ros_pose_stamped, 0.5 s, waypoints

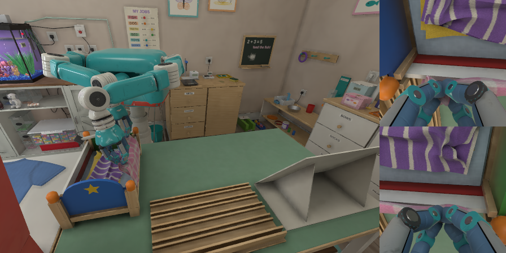R 467 132 155, 8 23 -97, -90 44 3, 5, tips 0 -6 123, 3 0 123, 0 12 120, -10 0 124. L 627 191 159, 9 23 -97, -44 -87 -25, 5, tips 0 6 123, 2 0 123, 0 -12 121, -13 0 123. Base. Camera 1035 460 546, -86 -9 -50, -12 99 3
right_pose: {position: {x: 0.4669, y: 0.1322, z: 0.1554}, orientation: {x: -0.523, y: 0.844, z: 0.078, w: 0.094}}
right_gripper: {position: 0.0046}
right_thumb: {thumb_x: 0.0000, thumb_y: -0.0063, thumb_z: 0.1233}
right_index: {index_x: 0.0032, index_y: 0.0000, index_z: 0.1231}
right_middle: {middle_x: 0.0000, middle_y: 0.0117, middle_z: 0.1199}
right_ring: {ring_x: -0.0099, ring_y: 0.0000, ring_z: 0.1236}
left_pose: {position: {x: 0.6270, y: 0.1909, z: 0.1585}, orientation: {x: -0.966, y: 0.228, z: -0.017, w: 0.123}}
left_gripper: {position: 0.0053}
left_thumb: {thumb_x: 0.0000, thumb_y: 0.0064, thumb_z: 0.1235}
left_index: {index_x: 0.0022, index_y: 0.0000, index_z: 0.1227}
left_middle: {middle_x: 0.0000, middle_y: -0.0124, middle_z: 0.1208}
left_ring: {ring_x: -0.0125, ring_y: 0.0000, ring_z: 0.1233}
base: {forward: 0.0000, left: 0.0000, turn_left: 0.000}

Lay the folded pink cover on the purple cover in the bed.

right_pose: {position: {x: 0.4914, y: 0.0599, z: 0.1218}, orientation: {x: -0.532, y: 0.840, z: -0.054, w: 0.089}}
right_gripper: {position: 0.0000}
right_thumb: {thumb_x: 0.0000, thumb_y: 0.0147, thumb_z: 0.1086}
right_index: {index_x: -0.0241, index_y: 0.0000, index_z: 0.0997}
right_middle: {middle_x: 0.0000, middle_y: -0.0087, middle_z: 0.1068}
right_ring: {ring_x: 0.0188, ring_y: 0.0000, ring_z: 0.1023}
left_pose: {position: {x: 0.6535, y: 0.1191, z: 0.1249}, orientation: {x: -0.970, y: 0.218, z: -0.108, w: 0.027}}
left_gripper: {position: 0.0000}
left_thumb: {thumb_x: 0.0000, thumb_y: -0.0150, thumb_z: 0.1086}
left_index: {index_x: -0.0247, index_y: 0.0000, index_z: 0.0996}
left_middle: {middle_x: 0.0000, middle_y: 0.0093, middle_z: 0.1061}
left_ring: {ring_x: 0.0163, ring_y: 0.0000, ring_z: 0.1027}
